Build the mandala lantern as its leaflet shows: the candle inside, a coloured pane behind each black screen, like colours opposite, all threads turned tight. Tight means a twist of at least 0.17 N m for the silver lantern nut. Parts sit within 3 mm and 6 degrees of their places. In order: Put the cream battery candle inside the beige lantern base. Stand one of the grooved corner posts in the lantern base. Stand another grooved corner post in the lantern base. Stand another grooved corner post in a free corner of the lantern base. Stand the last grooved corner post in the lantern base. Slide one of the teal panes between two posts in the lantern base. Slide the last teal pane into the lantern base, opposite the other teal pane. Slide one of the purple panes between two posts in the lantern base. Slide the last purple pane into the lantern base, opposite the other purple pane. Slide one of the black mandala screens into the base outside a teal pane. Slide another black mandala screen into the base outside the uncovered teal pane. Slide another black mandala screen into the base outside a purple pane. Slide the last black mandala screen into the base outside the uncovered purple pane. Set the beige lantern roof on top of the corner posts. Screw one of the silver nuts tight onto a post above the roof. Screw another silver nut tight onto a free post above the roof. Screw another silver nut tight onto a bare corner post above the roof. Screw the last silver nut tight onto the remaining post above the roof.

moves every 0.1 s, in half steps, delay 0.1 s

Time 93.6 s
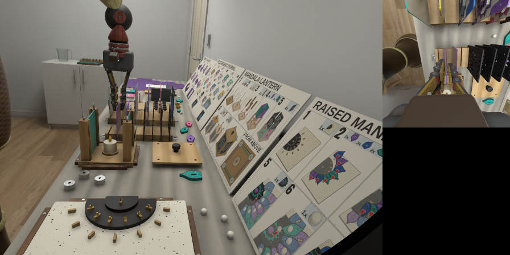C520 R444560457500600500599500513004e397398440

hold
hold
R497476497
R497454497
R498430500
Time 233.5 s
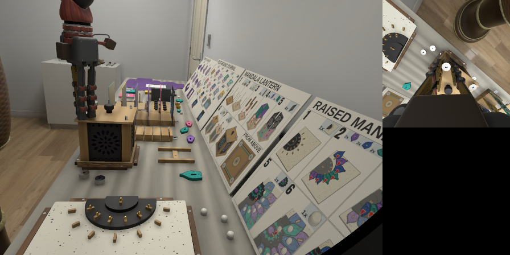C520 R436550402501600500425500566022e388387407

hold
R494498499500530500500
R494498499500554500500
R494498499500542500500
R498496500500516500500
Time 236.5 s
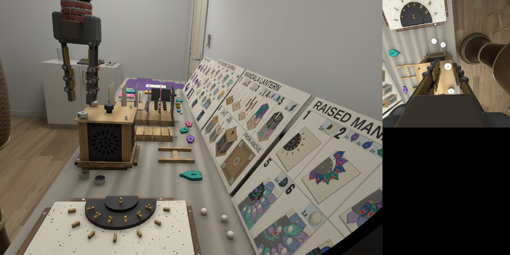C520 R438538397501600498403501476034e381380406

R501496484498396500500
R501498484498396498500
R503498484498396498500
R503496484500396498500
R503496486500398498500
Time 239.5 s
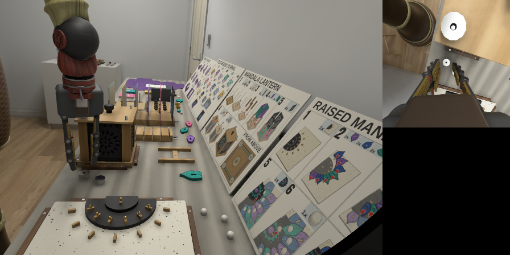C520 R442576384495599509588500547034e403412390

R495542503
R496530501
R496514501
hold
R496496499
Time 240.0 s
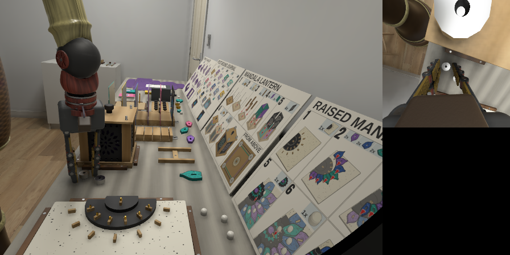C520 R442584385495599509588500548034e406418390

R496498499500500500480
hold
hold
R498496500
hold
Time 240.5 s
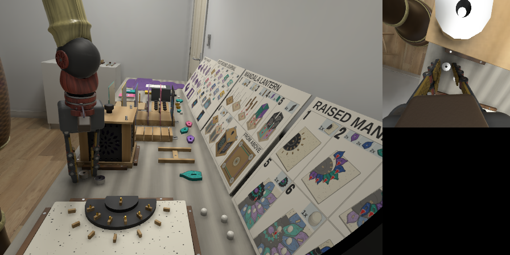C520 R442584385495599509588500548026e406418390

hold
Re516500491
hold
hold
hold
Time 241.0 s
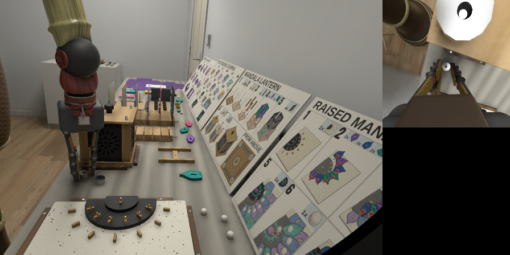C520 R442584385495599509588500548022e407417390

R498496500500500498490
hold
hold
hold
hold
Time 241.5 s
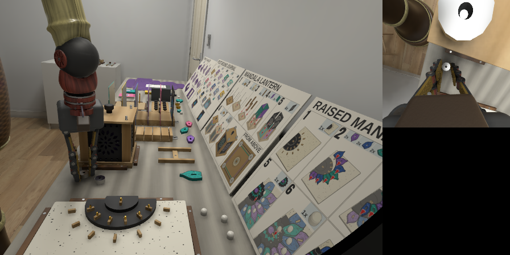C520 R441584385495599509588500548022e407417390

hold
hold
R498476500
R498452500
R496432499
R496422499
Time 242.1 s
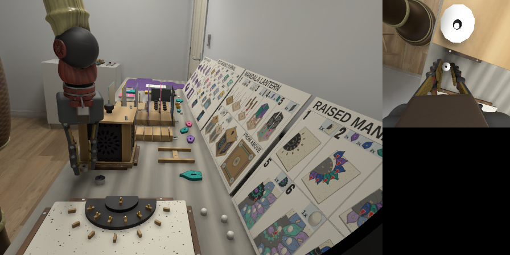C520 R442577385496600509588499548022e405413390

R498416500
R498416500
R498418498
R498418498
R498416500502498502500
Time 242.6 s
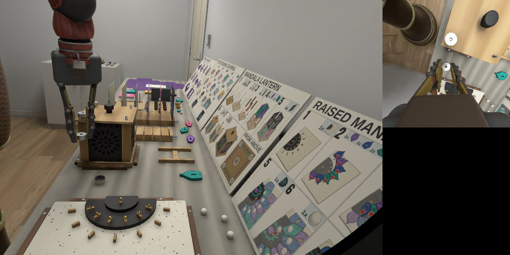C520 R441553385496600509588499548022e392393394

R503418503502496502500
R519430518500480502500
R537446537500462500500
R552474552500448500500
R561496560500440500500
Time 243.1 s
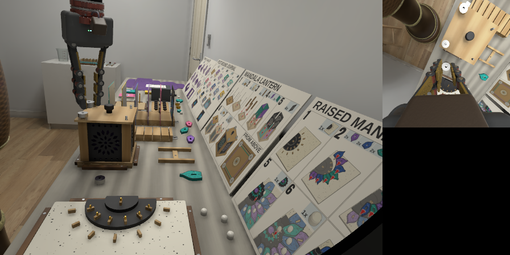C520 R449537392493600507573500569022e389386401

R559506560500440498500
R552504552503446497500
R535502538503458497500
R520500523500474498500
R508500510500488498500
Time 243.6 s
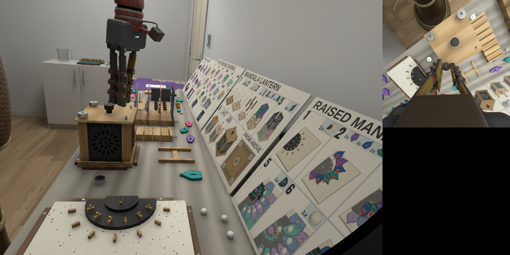C520 R462539405491600503536500593022e397392408

R502500502
R498500498
hold
hold
hold
hold
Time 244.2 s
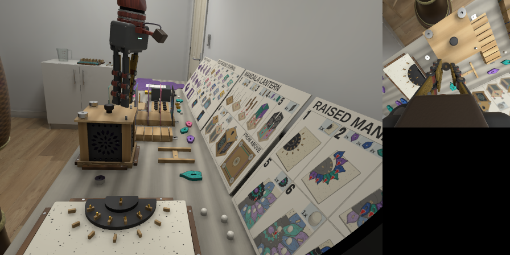C520 R462540406492600504535500594022e397392408

R496496499
hold
R497496497
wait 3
R502508498
R507520497
R505524497
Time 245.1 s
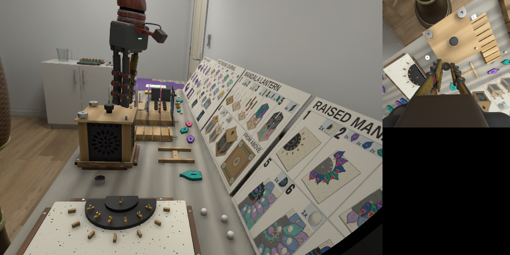C520 R463541405491600504535500594022e399394408

R503520497
R498512498
R496506499
R494504499
R496506499
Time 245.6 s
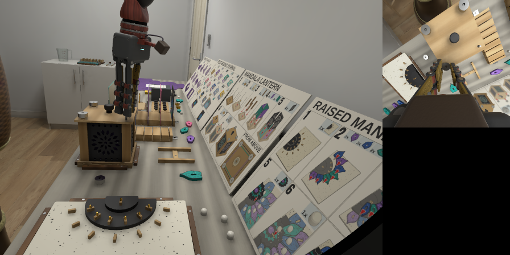C520 R464546405492600504535500594022e401397408

R498508500
R498508498
R498504498
R497498497
hold
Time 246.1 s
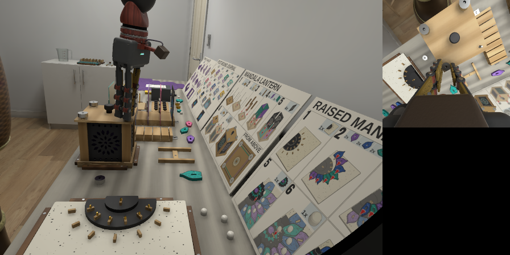C520 R464548405491600503535500594022e402398408

hold
R497496497500500500510
R497496497500500500509
hold
hold
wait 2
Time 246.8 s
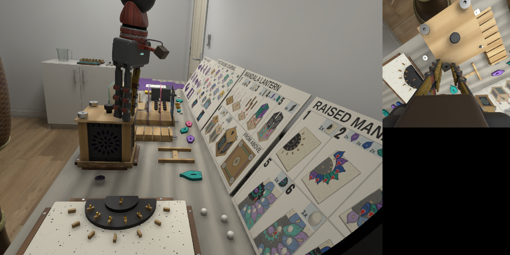C520 R463548405491600503535500594032e402398408

R498498500499498494500
R496500501495498485500
R492500500493498484483
R494496501496498491500
hold
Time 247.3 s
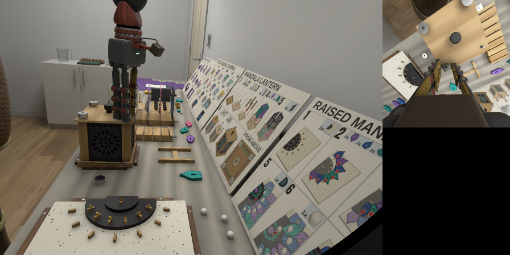C520 R463549406500600500533500594025e399396409

hold
hold
hold
hold
hold
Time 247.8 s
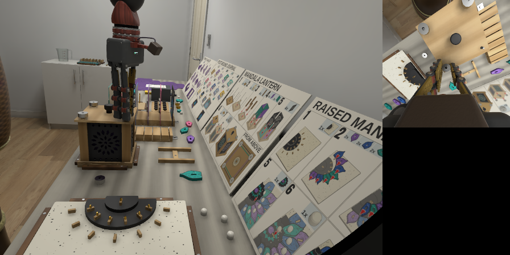C520 R463549406500600500533500594023e399396409

R498498498500526498500
R498498498500574498500
R498498498500606500500
R498498498500616500500
R499498496500616500500
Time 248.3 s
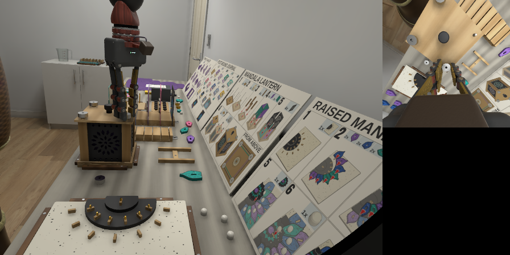C520 R463549406500600500580500560022e399396409

R499498496500616500500
R499498496500618500500
R499498496500618500500
R497498495500616500500
R497498495498616500500
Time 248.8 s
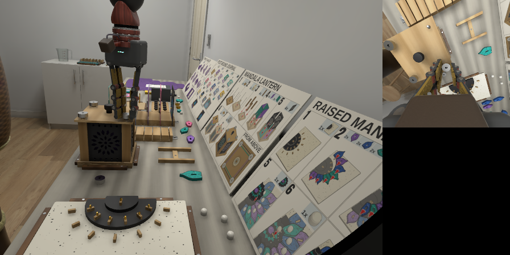C520 R463549406501600501590500456022e399396409

R497498495498618500500
R497498497500618500500
R497498497500616500500
R497498495500616500500
R495498497500618500500
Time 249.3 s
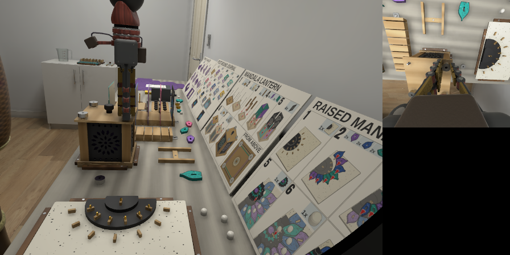C520 R463549406501600500501500400022e399396409

R495498497500618500500
R495498497500616500500
R495498497500616500500
R495498497500618500500
R495498497500618500500
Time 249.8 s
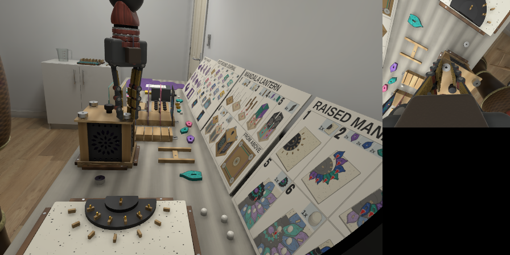C520 R463549405501600500411501455022e399395409

R496498499500616500500
R496498499500616500500
R496498499500618500500
R496498499500618500500
R496498499500616500500
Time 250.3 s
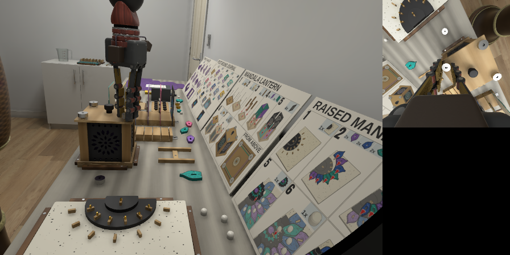C520 R463549406501600500414501551022e399395409

R496498499500616500500
R498498500500590500510
R498498498500544500509
hold
hold
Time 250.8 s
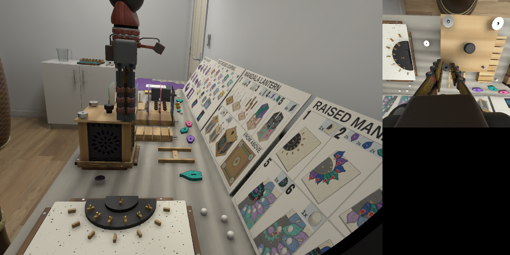C520 R463549406501600500482500598022e399396409

hold
R496498499
hold
R496496499
R498496500500474500500
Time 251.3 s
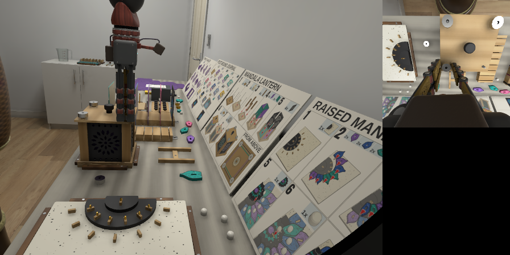C520 R463549406501600500482500598031e399396409

R498496498500430500500
R497496497500398500500
R497496497502390500500
R496496499502388500500
R497496497500388500500
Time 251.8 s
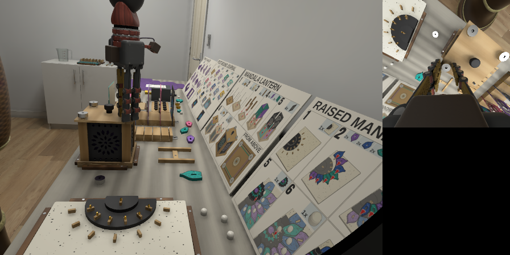C520 R463549406500600500425500566031e399396409

R497498497500388500500
R498498500500388500500
R498496498500388500500
R498496498500386500500
R497496497502386500500
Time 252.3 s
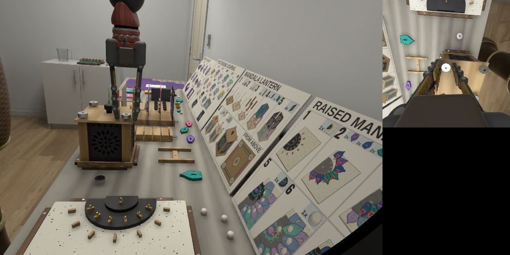C520 R463549405500600500406500466031e399396409

R497496497502388500500
R498496498500388500500
R498498500500388500500
R498498500500388500500
R498496500500388498500
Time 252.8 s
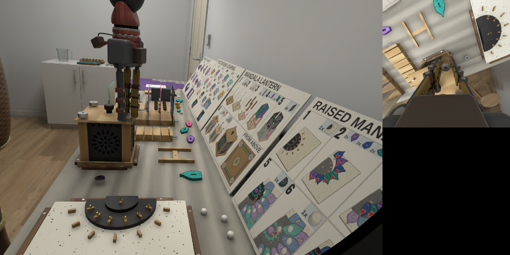C520 R463549405500600500495500400031e399396409

R498496498500388500500
R497496497500388500500
R498496500502388500500
R498496500500388500500
R498496500500388500500
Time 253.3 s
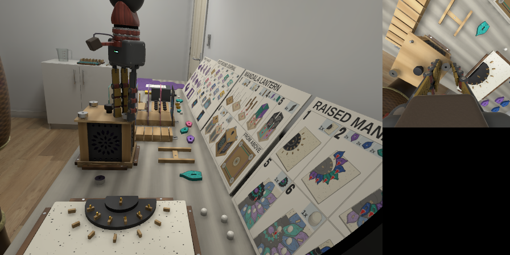C520 R463549405500600500579500439031e399396409

R496498499500388500500
R496498499500388498500
R496496499500388500500
R498496500500412500483
R498496500500458500500
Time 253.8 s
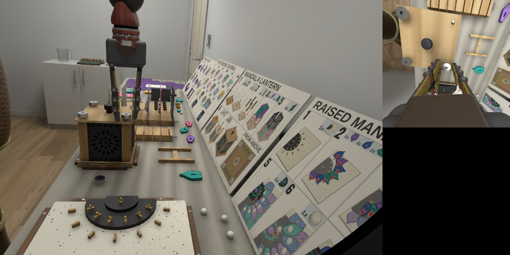C520 R463549406500600500588500547031e399395409

hold
R498496498
hold
hold
hold
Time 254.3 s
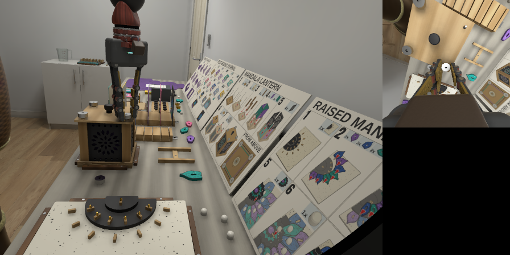C520 R463549406500600500583500556023e399395409

hold
hold
R497496497500500500490
hold
hold
hold
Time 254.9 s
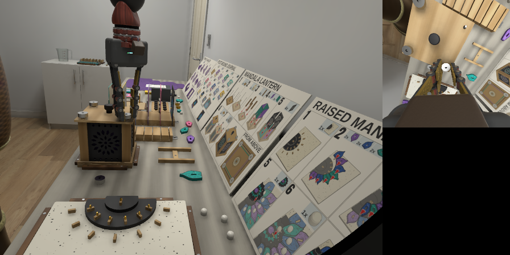C520 R463549406500600500583500556022e399395409

hold
hold
R497496497500546500500
R497498497500594500500
R497498497500612500500
R497498497500614500500
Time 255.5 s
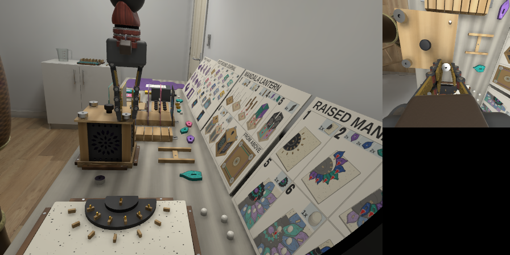C520 R463549406500600500600500504022e399396409

R497498497500614500500
R497496497500614500500
R497498497500612500500
R497498497500612500500
R497498497500612500500
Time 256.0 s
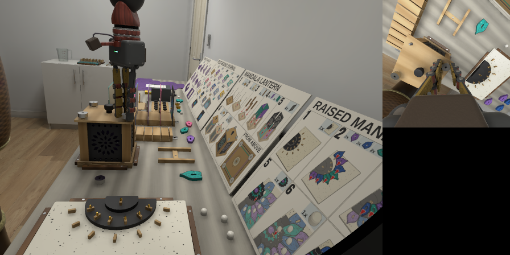C520 R463549405500600500551500414022e399396409

R497498497500612500500
R497498497500612500500
R497498497500612500500
R497498497500614500500
R497498497500614500500
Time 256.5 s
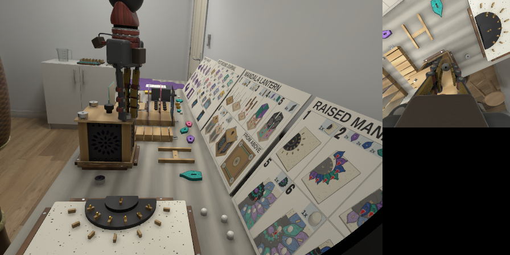C520 R463549405501600500449501414022e399395409

R497498497500612500500
R497498497500612502500
R497498497500612502500
R497498497500612500500
R497498497498612500500
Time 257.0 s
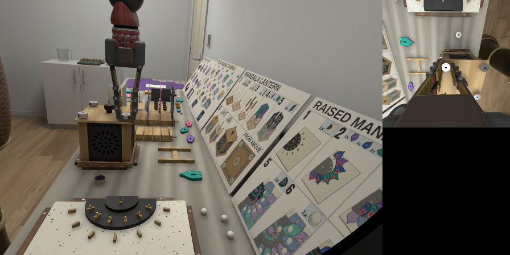C520 R463549406501600501400501503022e399395409

R498498498498612500500
R498498498500612500500
R498498498500612500500
R497498497500612500500
R497498497500606500510
